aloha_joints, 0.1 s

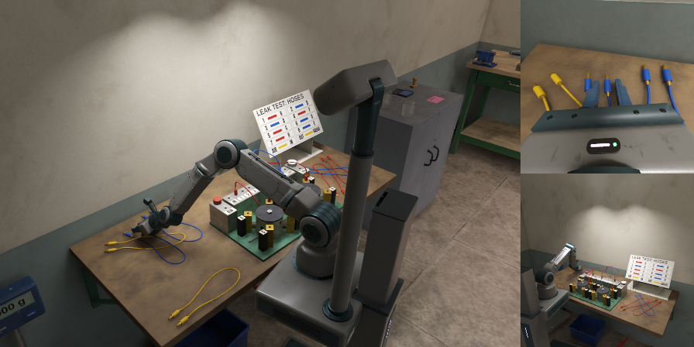R joints 6 64 23 88 24 -31 140, 798 111 24, 83 6 -56, 8 -100 1, 28. Torso joints 583. Base. Camera -320 988 1094, 45 -73 -52, -85 -53 1
[0.102, 1.124, 0.409, 1.537, 0.427, -0.535, 2.451, 0.25, 0.583, 0.000, 0.000, 0.000]

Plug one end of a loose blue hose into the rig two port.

[0.103, 1.134, 0.411, 1.532, 0.420, -0.539, 2.452, 0.25, 0.583, 0.000, 0.000, 0.000]
